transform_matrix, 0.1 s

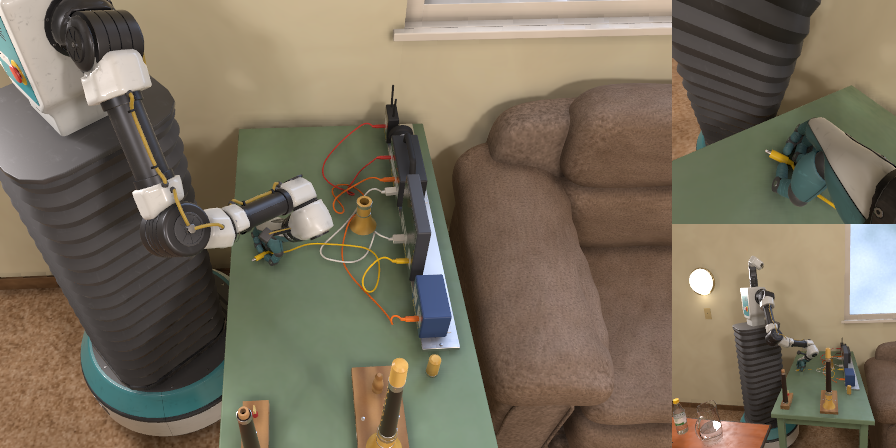R 168 -331 757, -30 4 -95, 13 99 0, 5, tips 17 33 107, 18 61 108, 6 43 74, -10 40 66, -21 39 59. Base. Camera -334 -1082 1922, 46 46 -76, 72 -69 1
matrix: -0.946 0.134 -0.296 0.168 0.129 0.991 0.038 -0.331 0.299 -0.002 -0.954 0.757; gripper: 0.005; thumb: 0.017 0.033 0.107; index: 0.018 0.061 0.108; middle: 0.006 0.043 0.074; ring: -0.010 0.040 0.066; little: -0.021 0.039 0.059
base: 0.000 0.000 0.000

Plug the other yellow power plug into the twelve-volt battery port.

matrix: -0.946 0.134 -0.296 0.168 0.129 0.991 0.038 -0.331 0.298 -0.003 -0.954 0.757; gripper: 0.001; thumb: 0.017 0.034 0.107; index: 0.018 0.056 0.108; middle: 0.006 0.044 0.075; little: -0.021 0.039 0.060
